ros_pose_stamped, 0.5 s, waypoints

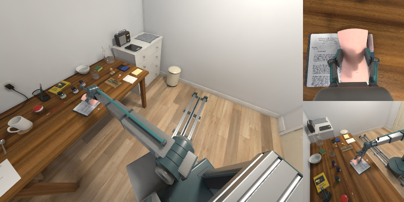R 855 350 40, 51 38 -77, 62 -78 3, 61. Base. Camera 22 133 771, 55 -30 -77, -48 -88 0
pose: {position: {x: 0.8548, y: 0.3496, z: 0.0398}, orientation: {x: -0.885, y: -0.316, z: -0.326, w: 0.100}}
gripper: {position: 0.0609}
base: {forward: 0.0000, left: 0.0000, turn_left: 0.000}

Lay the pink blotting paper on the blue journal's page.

pose: {position: {x: 0.8558, y: 0.3514, z: 0.0278}, orientation: {x: -0.883, y: -0.321, z: -0.330, w: 0.093}}
gripper: {position: 0.0794}
base: {forward: 0.0000, left: 0.0001, turn_left: 0.000}
